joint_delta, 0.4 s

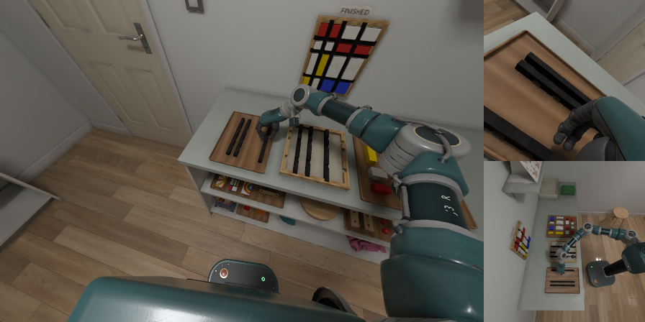R joints 82 30 -94 67 116 -55 -54, 632 -39 46, 0 -1 -100, 17 98 -1, 19, tips 15 30 124, 24 64 125, 6 64 125, -10 40 66, -22 39 60. Torso joints 642. Base. Camera 127 6 553, 58 7 -81, 12 -99 0

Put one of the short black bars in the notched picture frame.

R476495504488493512485501t499500500m500500500r500500500l500500500 B500500500
